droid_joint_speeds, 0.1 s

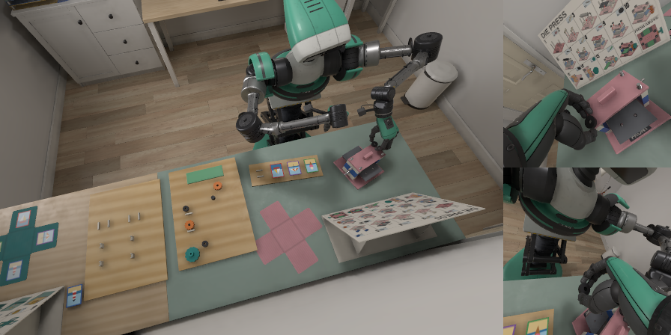R joints 105 24 -63 91 129 -104 -62, 392 -8 204, 0 -1 -100, -81 59 -1, 17, tips 16 31 124, 24 63 125, 6 64 125, -10 43 56, -22 42 51. L joints 143 62 -115 129 75 -80 80, 482 195 123, 0 0 -100, -97 -23 0, 28, tips 15 -25 124, 24 -68 125, 6 -68 125, -10 -41 66, -21 -39 59. Torso joints 173. Base. Camera 886 -415 1021, -43 7 -90, 24 97 -4

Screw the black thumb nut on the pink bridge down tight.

[0.02, -0.01, 0.00, -0.01, 0.00, 0.00, 0.01, 0.98, 0.000, 0.000, 0.000, 0.000, 0.000, 0.000, 0.000, 0.000, 0.000, 0.000, 0.000, 0.000, 0.000, 0.000, 0.000, -0.09, -0.86, 0.00, -0.55, 0.54, -1.02, 1.98, 0.71, 0.000, 0.000, 0.000, 0.000, 0.000, 0.000, 0.000, 0.000, 0.000, 0.000, 0.000, 0.000, 0.000, 0.000, 0.000, -0.004, 0.000, 0.000, 0.00]
